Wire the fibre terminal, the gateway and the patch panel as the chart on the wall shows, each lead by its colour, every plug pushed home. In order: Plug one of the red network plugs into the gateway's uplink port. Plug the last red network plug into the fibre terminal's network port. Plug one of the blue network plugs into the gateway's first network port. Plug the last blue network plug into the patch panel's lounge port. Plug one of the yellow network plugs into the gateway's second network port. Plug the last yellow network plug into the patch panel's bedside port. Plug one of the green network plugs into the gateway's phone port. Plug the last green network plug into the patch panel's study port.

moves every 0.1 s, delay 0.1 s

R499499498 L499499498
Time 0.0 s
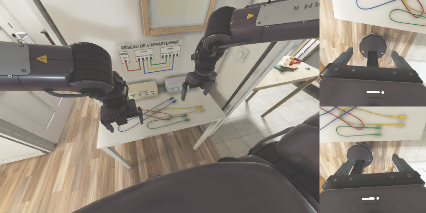C552 R542595341500600500595500531110e595504291 L467602304500600500595500531110e408508264 E482551

R499496498 L499497498
R500490499e498491502 L500491499e501492501
R500482499e498482502 L500482499e501483501
R499476498e498478502 L500476498e500478500
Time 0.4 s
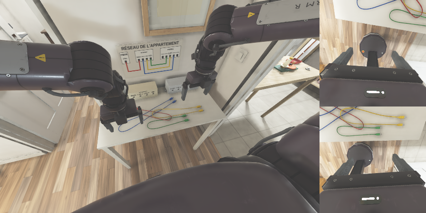C552 R542595341500600500595500532110e595505290 L467601304500600500595500531110e408509263 E482551

R499474498e497478501 L499474498e500478499
R499477498e497479501 L499477498e500480500
R499480498e497480502 L499481499e500482502
R499481499e498480503 L499482499e500482502
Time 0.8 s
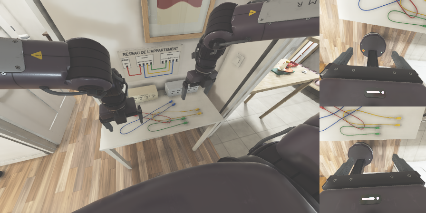C552 R542593341500600500595500532110e595504290 L467600304500600500595500531110e408508263 E482551

R500483499e498481504 L499484499e501482503
R500490499e498487504 L500491499e501488503
L500497498
R499500498
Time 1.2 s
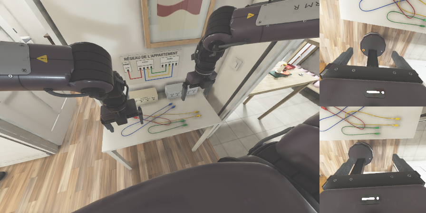C552 R542595341500600500595500532110e595504291 L467602304500600500595500531110e408508264 E482551

hold
hold
hold
hold
L502500498500499499500
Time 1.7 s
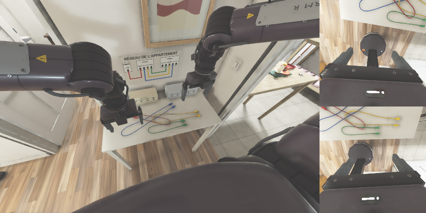C552 R542595341500600500595500532110e595503290 L467602304500600500595500531110e408507263 E482551

L505501498500497498500
L507502499500496496500
L510503498500495495500
L513504498499492494500e494514508
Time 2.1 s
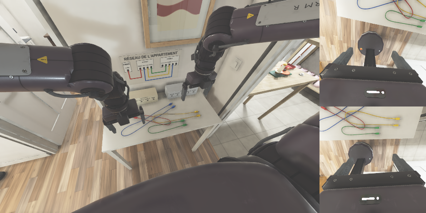C552 R542595341500600500595500532110e595503290 L469603304504600499593496536110e407509264 E482551

L517504498499490492500e492517509
L520504498499489491500e491518508
L521504498498487490500e491521508
L523503498496485489500e491524508
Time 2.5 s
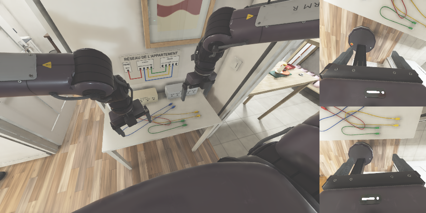C552 R542596341500600500595500532110e595504291 L478605304516599499586487550110e404516267 E482551

L525501499495483487500e489526506
L526500499495481486500e488528505
L526499500493479485500e489531505
L526497501491477484500e488533503
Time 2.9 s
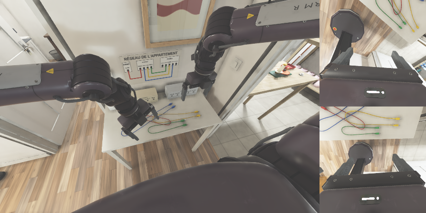C552 R542595341500600500595500532110e595504290 L489606304535594499565477573110e399526270 E482551

L525495503490475484500e489537502
L524493505488473483500e488538499
L521492508485471482500e488539496
L517491510482470482500e488540495
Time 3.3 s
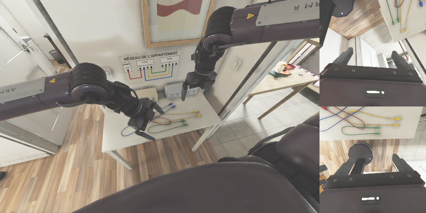C552 R542595341500600500595500532110e595503290 L500603307558582502525480595110e394541270 E482551

L512490513480469481500e489540491
L508491516479467481500e489541486
L503492519477466481500e492542485
L500492521476467480500e494541483
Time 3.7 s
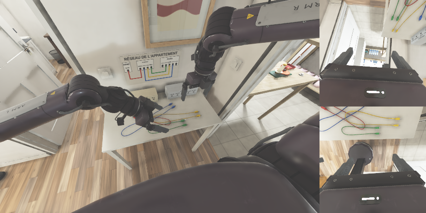C552 R542595341500600500595500532110e595504290 L505600314575565512475512596110e390559266 E482551

L497493523475467479500e495539481
L494493524475467478500e499538481
L493491526476467477500e503539481
L492489527477468476500e507539482
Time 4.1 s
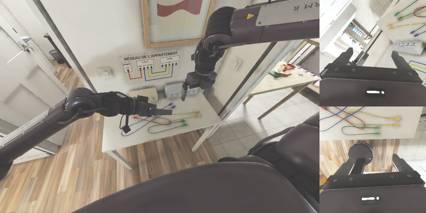C552 R542595341500600500595500532110e595504290 L504597325583547532445557561110e388576259 E482551

L490488528477468475500e511538484
L486487529477468474500e515538484
L480488530478467473500e518537482
L473491529478466471500e520536480
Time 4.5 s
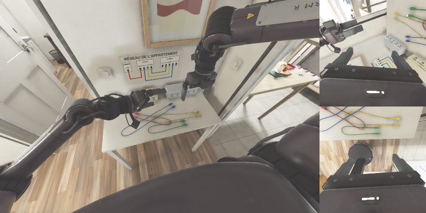C552 R542595341500600500595500532110e595504290 L498592338576531558457590508110e392593251 E482551

L464497526478466470500e521535478
L455504522478466470500e522533476
L449512518478466470500e523530474
L444519512478466470500e524526472
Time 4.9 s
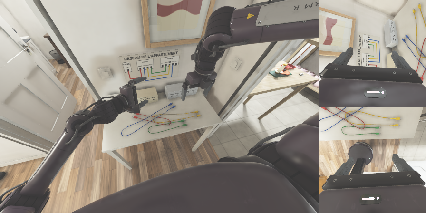C552 R542595341500600500595500532110e595503290 L484591349555526580501595469110e401608241 E482551

L441527505479466471500e524523471
L439534498479466472500e523520471
L440539490480466473500e523517471
L441541483481466475500e522514471
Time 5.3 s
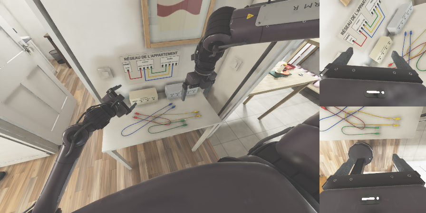C552 R542595341500600500595500532110e595504291 L454606351520539590566562458110e411619228 E482551

L444544476482467477500e521511472
L449544470484468479500
L453543465485469481500
L458541462486471484500
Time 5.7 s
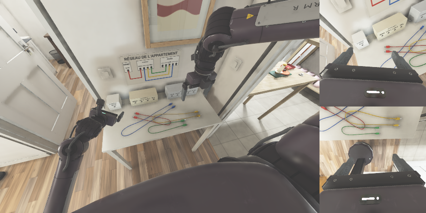C552 R542595341500600500595500532110e595504291 L430626340494559580596525489110e421624214 E482551

L464538461487473486500e513501480
L469534460488475488500e511500482
L473529462489477490500e511500484
L478525464491480491500e510499487
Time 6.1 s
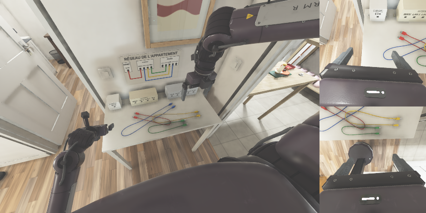C552 R542595341500600500595500532110e595503291 L415642322479576561596506526110e428625203 E482551

L483520468492483493500e507499489
L486516472493486495500
L489513477495489496500
L493509483496492497500
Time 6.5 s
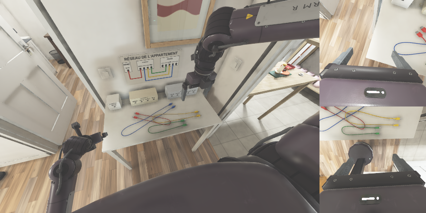C552 R542595341500600500595500532110e595504291 L408651309474585546588500548110e433624197 E482551

L496505490498495499500
L498502495
hold
L500499499500500500500
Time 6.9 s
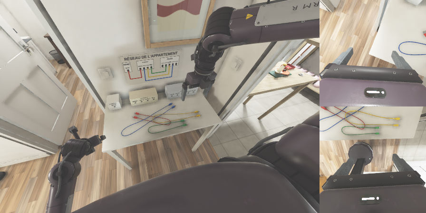C552 R542595341500600500595500532110e595504291 L406654306473586542584500554110e433623195 E482551

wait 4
L500499498
hold
hold
hold
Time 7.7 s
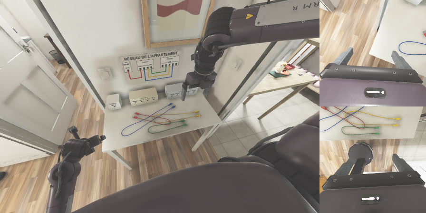C552 R542595341500600500595500532110e595504291 L406653305473587542584500554110e434623195 E482551

hold
R500500499
R500502500501499501500
R501505501502498502500
R501507501502498503500
R501510502502498504500 L500499499
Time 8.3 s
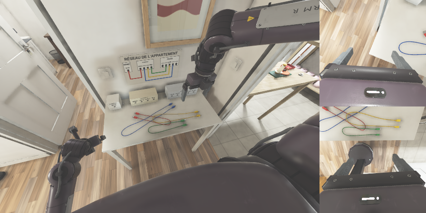C552 R542597342498600501594502533110e596505291 L406653305473587542584500554110e434623195 E482551

R500513503503497505500e514516502
R499515504504496506500e517520502
R498517504505496507500
R497518503506496508500
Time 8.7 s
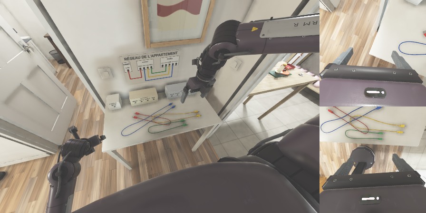C552 R542603344489599506592508538110e602511291 L406653305473587542584500554110e434624195 E482551

R495520502507496509500
R493520503508497510500e521532497
R491521502508497510500e521536496
R489521502509498510500e519537494
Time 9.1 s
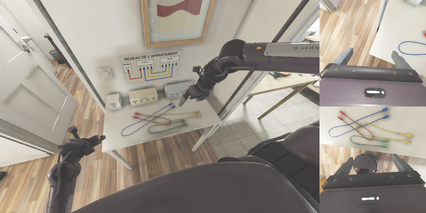C552 R539613346475596515588516544110e611523290 L406653306473587542584500554110e434624195 E482551

R486520501510499510500e519539491
R485518499510500510500e517542489
R483516498510502511500
R482514499511503511500
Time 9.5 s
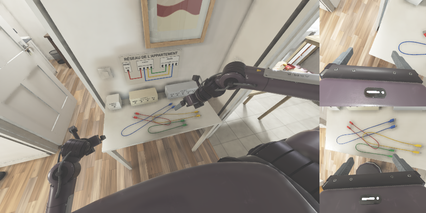C552 R533622346460588528585523548110e619540286 L406653305473587542584500554110e434624195 E482551

R482511501512504510500
R484507503512506508500
R488503507512508507500e501545480
R493501511512509505500e497553477
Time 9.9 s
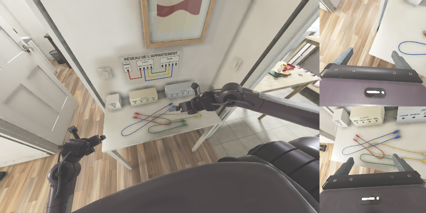C552 R526626348452575545585526546110e623560279 L406653306473587542584500554110e433624195 E482551

R498499515513509503500e492550477
R504500518512510501500e489546477
R509503518510512498500e485546477
R513505517508512496500e480545478
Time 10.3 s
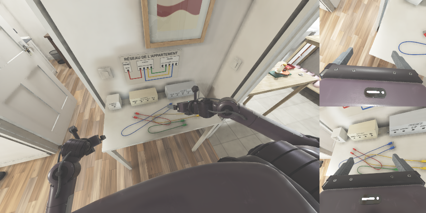C552 R526627356458563565590522537110e620582269 L406653306473587542584500554110e434624195 E482551

R515508514506511494500e477542479
R515512509503511493500e475539480
R513515504499511493500e472536482
R511517499497510494500e470532483
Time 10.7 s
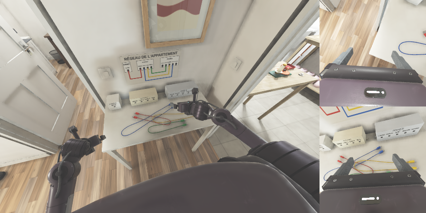C552 R532631362475562575597511522110e611600259 L406653306473587542584500554110e434624195 E482551

R508519495495508494500e470528483
R506520491493506494500e470525485
R503519489492505495500e470521488
R500519487491504496500e471519489
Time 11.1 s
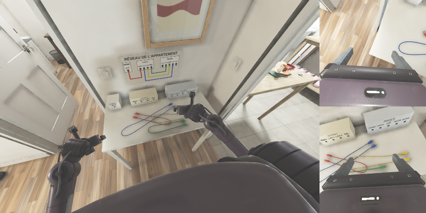C552 R536640360489570571599504511110e598613251 L406653306473587542584500554110e434624195 E482551

R497518486491503496500e472515490
R495516486491502497500e474513492
R494514486491501498500e477510494
R494512486492500499500e479509494
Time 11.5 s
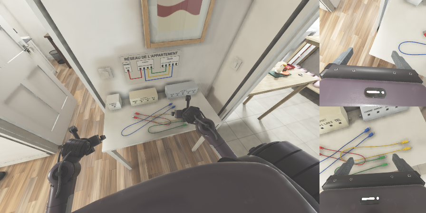C552 R535648354496580560600500507110e586620246 L406653306473587542584500554110e434624195 E482551

R494510487493499499500e482507495
R494508489494499499500e485505497
R495505492496500500500
R497503494497500500500
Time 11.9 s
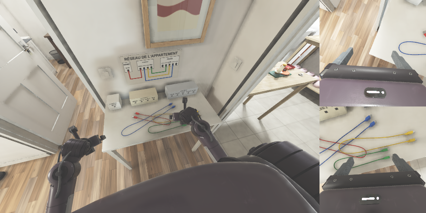C552 R532652349496585552600500508110e578623243 L406653306473587542584500554110e434624195 E482551

R499502496
hold
hold
hold
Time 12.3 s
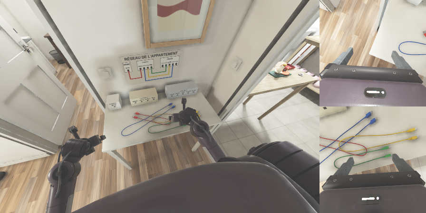C552 R531654348496587550600500508110e576624243 L406653306473587542584500554110e434624195 E482551

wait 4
B501499500
B508496501
R501499499 B520491502
B532486503
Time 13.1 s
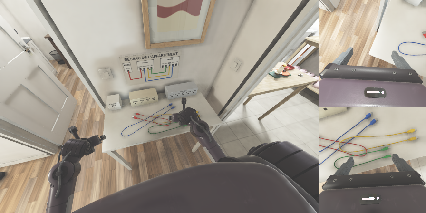C551 R531653349496586550600500508110e576624244 L406653307473586543584500554110e434624196 E482551

B541482504
B545480504
B546479504
B542481504
